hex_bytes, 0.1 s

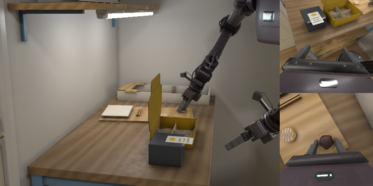R 211 481 1688, -43 86 26, 51 0 86, 56. L 313 410 1049, -57 65 50, 67 2 74, 110. Base. Camera 509, 0 23 97, 100 0 0

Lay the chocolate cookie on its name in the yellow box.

8377D17868047F07F584A800800800800800800000800800800
